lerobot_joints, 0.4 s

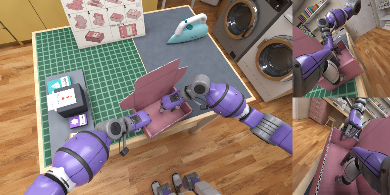R joints 44 17 -44 85 61 -72 -47, 431 10 17, 0 0 -100, 11 99 0, 22, tips 15 22 124, 15 74 125, 6 43 73, -10 41 65. L joints 83 61 -107 104 -59 25 115, 386 148 49, 4 -17 -98, -27 95 -18, 3, tips 15 -33 123, 16 -56 123, 7 -45 63, -10 -43 56. Torso joints 524. Base. Camera 222 236 719, 40 -19 -90, -32 -95 6
{"right_j1.pos": 44.1, "right_j2.pos": 17.4, "right_j3.pos": -43.8, "right_j4.pos": 84.8, "right_j5.pos": 60.5, "right_j6.pos": -71.7, "right_j7.pos": -46.7, "right_grip.pos": 23, "right_thumb_x.pos": 15.1, "right_thumb_y.pos": 21.6, "right_thumb_z.pos": 124.0, "right_index_x.pos": 15.0, "right_index_y.pos": 73.6, "right_index_z.pos": 125.0, "right_middle_x.pos": 6.4, "right_middle_y.pos": 43.5, "right_middle_z.pos": 72.6, "right_ring_x.pos": -10.1, "right_ring_y.pos": 40.7, "right_ring_z.pos": 65.0, "left_j1.pos": 82.6, "left_j2.pos": 60.9, "left_j3.pos": -107.1, "left_j4.pos": 103.5, "left_j5.pos": -58.6, "left_j6.pos": 24.5, "left_j7.pos": 115.1, "left_grip.pos": 3, "left_thumb_x.pos": 14.7, "left_thumb_y.pos": -33.4, "left_thumb_z.pos": 122.9, "left_index_x.pos": 16.3, "left_index_y.pos": -56.4, "left_index_z.pos": 123.5, "left_middle_x.pos": 6.5, "left_middle_y.pos": -45.3, "left_middle_z.pos": 62.8, "left_ring_x.pos": -9.8, "left_ring_y.pos": -42.9, "left_ring_z.pos": 56.2, "t1.pos": 523.5, "forward.pos": 0.0, "left.pos": 0.0, "turn_left.pos": 0.0}

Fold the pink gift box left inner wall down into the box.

{"right_j1.pos": 43.8, "right_j2.pos": 17.4, "right_j3.pos": -44.0, "right_j4.pos": 84.0, "right_j5.pos": 60.4, "right_j6.pos": -71.2, "right_j7.pos": -47.5, "right_grip.pos": 28, "right_thumb_x.pos": 15.0, "right_thumb_y.pos": 18.2, "right_thumb_z.pos": 124.4, "right_index_x.pos": 14.8, "right_index_y.pos": 75.8, "right_index_z.pos": 125.4, "right_middle_x.pos": 6.4, "right_middle_y.pos": 43.6, "right_middle_z.pos": 72.8, "right_ring_x.pos": -10.1, "right_ring_y.pos": 40.7, "right_ring_z.pos": 65.1, "left_j1.pos": 58.3, "left_j2.pos": 63.6, "left_j3.pos": -82.6, "left_j4.pos": 96.3, "left_j5.pos": -28.5, "left_j6.pos": 33.0, "left_j7.pos": 78.3, "left_grip.pos": 0, "left_thumb_x.pos": 19.0, "left_thumb_y.pos": -62.1, "left_thumb_z.pos": 109.6, "left_index_x.pos": 21.3, "left_index_y.pos": -32.4, "left_index_z.pos": 111.5, "left_middle_x.pos": 6.5, "left_middle_y.pos": -44.6, "left_middle_z.pos": 63.2, "left_ring_x.pos": -9.8, "left_ring_y.pos": -43.0, "left_ring_z.pos": 56.7, "t1.pos": 523.3, "forward.pos": 0.1, "left.pos": 0.1, "turn_left.pos": 0.0}
